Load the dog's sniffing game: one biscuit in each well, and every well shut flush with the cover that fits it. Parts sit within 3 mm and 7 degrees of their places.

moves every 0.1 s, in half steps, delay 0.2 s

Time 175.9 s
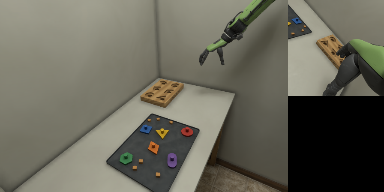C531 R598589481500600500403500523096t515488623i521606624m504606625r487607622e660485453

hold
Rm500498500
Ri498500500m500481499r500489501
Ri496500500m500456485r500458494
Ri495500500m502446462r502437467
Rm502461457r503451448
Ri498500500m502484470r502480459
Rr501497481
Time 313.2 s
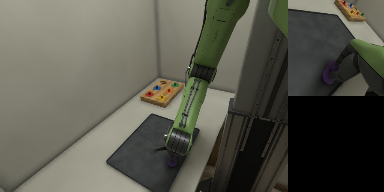C531 R523646367501600497506503600004t515534625i515562626m506544575r490540566e556563397

Rt501512495i502489496m500500497r500500497
Rr500500497
Rm500500497r500500497
Rm500500497r500500497
Rm500500497r500500497
Rt501510497m500500497r500500497
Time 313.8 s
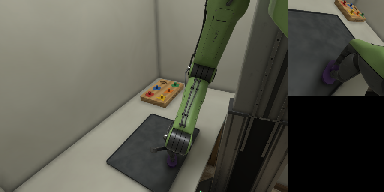C531 R523646367501600497506503600002t515536624i516561625m506544571r490540562e556563397

hold
Rm500500497r500501497
hold
R502500499m500500497
Rm500500497r499501499
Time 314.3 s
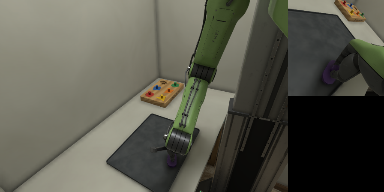C531 R523646367501600497506503600002t515535624i516561625m506544567r490541558e556563397

hold
hold
R500486500497496500500
R500474503497490500500
R497476512493480497500
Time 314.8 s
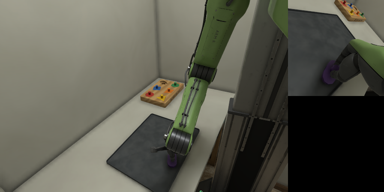C531 R523646367501600497507503600002t515535624i516561625m506544563r489542556e556563397

R495484521488470497500
R494492529485460496500
R493494535485454496500
R491496536487452495500
R490496534488452497500
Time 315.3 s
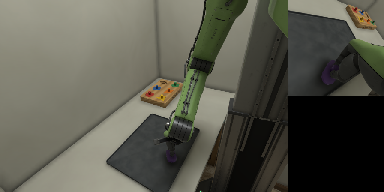C531 R522641371505599489484512598002t515535624i516561625m506544563r489542556e557558408

R491496531489450495500
R491498531490450497500
R492498533490450497500
R492498533492450496500
R491498531493450497500
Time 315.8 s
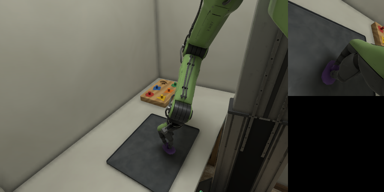C531 R520640381517597483439524575002t515535624i516561625m506544563r489542556e554545427

R491500531493450497500
R492500530495450496500
R492500530496450498500
R491498531494450499500
R491498531494448499500
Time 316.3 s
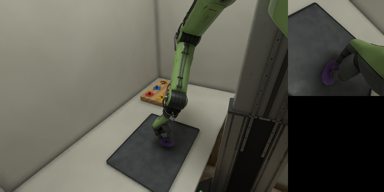C531 R518640389527596488414529541002t515536624i516561625m506544563r489542556e549536434

R491500531494448499500
R492500530494450499500
R491500531493450500500
R492500533493450500500
R493500535492450503500
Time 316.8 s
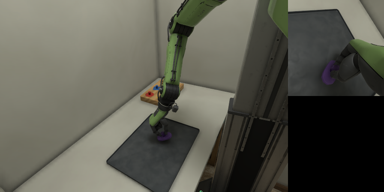C531 R516639398532595497405531494002t515536624i516561625m506544563r489542556e543526439

R492500537492450503500
R492500540489450505500
R491500543489452508500
R493500545488452511500
R492500547488452514500
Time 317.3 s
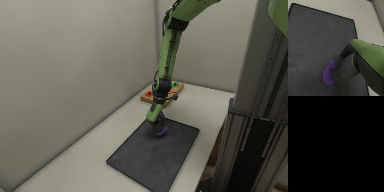C531 R514640408528596505419527448002t515536624i516561625m506544563r489542556e538520441

R492502550487456517500
R493502552488458521500
R495504548489464523500
R495506541494472522500
R498508531497480520500
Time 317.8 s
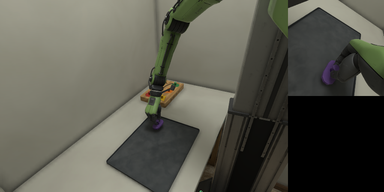C531 R511640422512599503446509416002t515536624i516561625m506544563r489542556e539522440

R498510521500488514500
R500514510501496509500
R500516503503502505500
R502516499504504502500
R502514499504502502500
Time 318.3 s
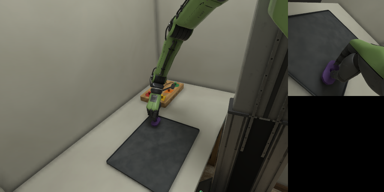C531 R509643429496600501460500408002t515536624i516561625m506544563r489542556e543529437

R500510500501502502500
Rt502510497m500501499r500501500
R500502500
hold
hold
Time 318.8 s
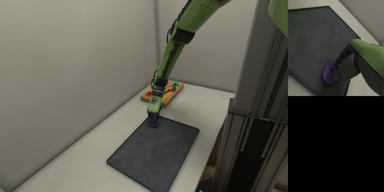C531 R509646429494600503458500409003t515535624i516561625m506545563r489543556e544532435

Rt501508498i501492498
Rt500503499i500497499
Rt500499500i500501500
Rt500498500i500502500
Rt500497500i500503500
Rt500496500i500504500
Rt500494500i500504500m500499505r500498504
Rt500495500i500502500m500499506r500499505
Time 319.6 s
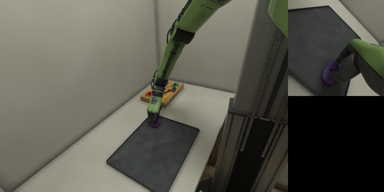C531 R509646429494600503458500409008t515532624i516564625m506545562r489543556e544532435

Rm500500506r500499505
R500500500500500500500t500498500m500501504r501499505
Rm500501504r501499504
Rm500500502r500499504
Rm500500502
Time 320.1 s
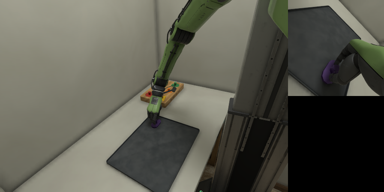C531 R509646429494600503458501409014t515527624i516568625m506545569r490541562e544532435

Rm500500502
hold
R500496500m500499501
R500482500498496497500m500499501
R500462500493492493500
R496440501489488488500m500500501
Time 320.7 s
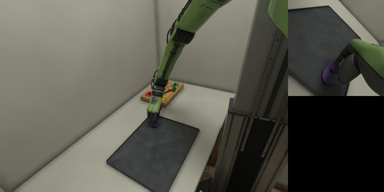C531 R509646429495600503458500409015t515526624i516568625m506544573r490540566e544532435

R496428501488484484500
R498434501488486484500
R500448500491488487500
R500470500
R502490499498498497500
